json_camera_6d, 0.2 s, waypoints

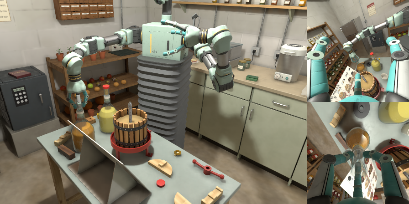R -393 23 1174, -1 90 44, 99 6 -10, 27, tips 0 -21 146, 20 12 146, -18 10 146. L 66 -304 1023, -92 -12 37, 38 -48 79, 142, tips 0 82 147, 71 -41 147, -71 -41 147. Base. Camera 806, 2 -90 -43
{"right": {"position": [-0.393, 0.023, 1.174], "rotation": [0.115, -0.436, 0.892, 0.993, 0.060, -0.099], "gripper": 0.027, "thumb": [0.000, -0.021, 0.146], "index": [0.020, 0.012, 0.146], "middle": [-0.018, 0.010, 0.146]}, "left": {"position": [0.066, -0.304, 1.023], "rotation": [-0.083, -0.869, -0.488, 0.378, -0.481, 0.791], "gripper": 0.142, "thumb": [0.000, 0.082, 0.147], "index": [0.071, -0.041, 0.147], "middle": [-0.071, -0.041, 0.147]}, "base": [0.000, 0.000, 0.000]}

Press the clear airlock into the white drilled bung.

{"right": {"position": [-0.392, 0.030, 1.178], "rotation": [0.115, -0.436, 0.893, 0.993, 0.060, -0.099], "gripper": 0.012, "thumb": [0.001, -0.001, 0.137], "index": [-0.005, -0.002, 0.131], "middle": [0.003, -0.004, 0.132]}, "left": {"position": [0.067, -0.304, 1.023], "rotation": [-0.084, -0.868, -0.488, 0.378, -0.482, 0.791], "gripper": 0.142, "thumb": [0.000, 0.082, 0.147], "index": [0.071, -0.041, 0.147], "middle": [-0.071, -0.041, 0.147]}, "base": [0.000, 0.000, 0.000]}
